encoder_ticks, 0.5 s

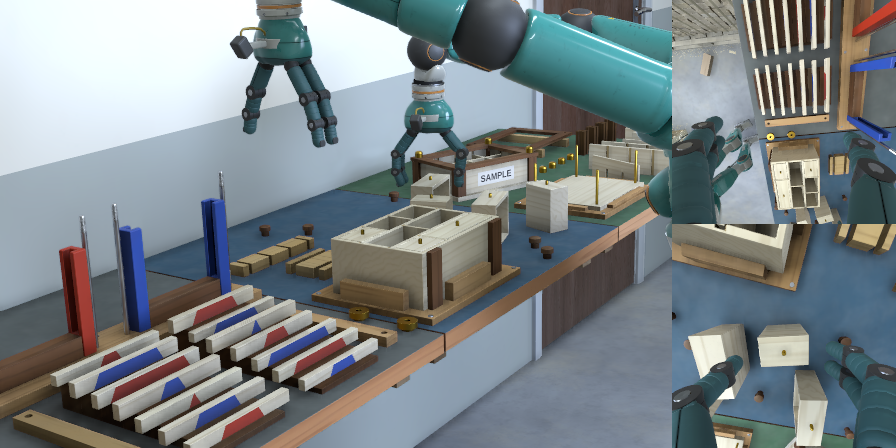R joints 115 62 -81 80 100 -88 42, 596 -213 126, 0 1 -100, 100 2 0, 90, tips 0 -54 145, 12 53 147, -12 53 147. L joints 136 62 -91 40 -75 109 -16, 621 364 328, 0 0 -100, 91 -41 0, 126, tips 0 75 145, 12 -74 147, -12 -74 147. Torso joints 391. Base. Camera 24 1688 598, 36 -89 -27, -93 -36 -5
3353,2748,1122,2954,3191,1051,2526,90,0,-54,145,12,53,147,-12,53,147,3595,2748,1016,2502,1196,3293,1867,126,0,75,145,12,-74,147,-12,-74,147,391,0,0,2048

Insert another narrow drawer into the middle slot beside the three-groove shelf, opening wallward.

3316,2740,1117,2961,3168,1086,2530,74,0,-47,145,12,43,147,-12,43,147,3595,2749,1016,2502,1196,3293,1867,126,0,75,145,12,-74,147,-12,-74,147,391,0,0,2048
